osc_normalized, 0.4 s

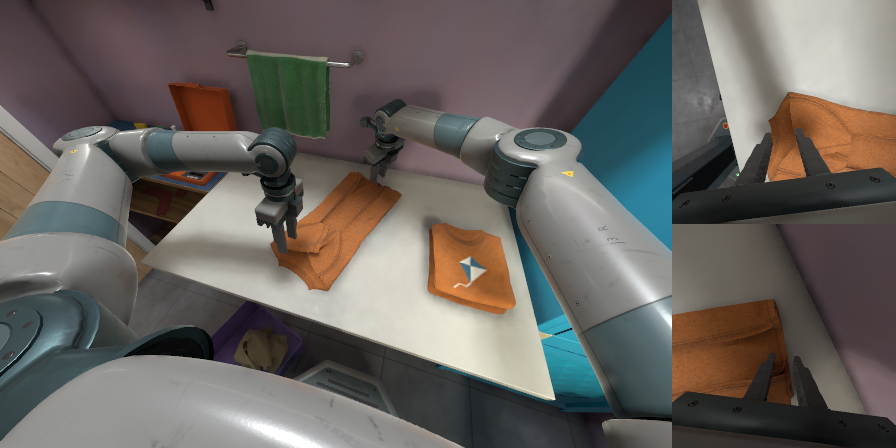R 802 82 50, 27 5 -96, 79 -58 19, 33. L 418 255 82, -7 4 -100, 100 -3 -7, 43. Base. Head 18 50. Camera 129 26 571, 61 20 -77, 31 -95 0

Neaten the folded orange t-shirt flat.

[-0.095, 0.066, 0.119, 0.060, 0.040, -0.323, 0.44, 0.000, 0.000, 0.000, 0.000, 0.000, 0.000, 0.33, 0.000, 0.000, 0.000, 0.000, 0.000]
